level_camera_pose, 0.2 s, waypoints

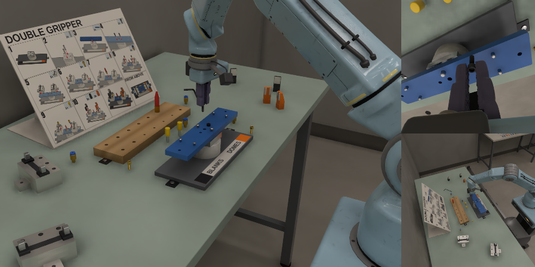R 12 430 1028, 0 100 1, 66 0 75, 9. Base. Camera 549, 1 45 89, 100 -2 0
R503607507500600501566500575009 B500500500

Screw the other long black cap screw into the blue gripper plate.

R502605494500600500567500574000
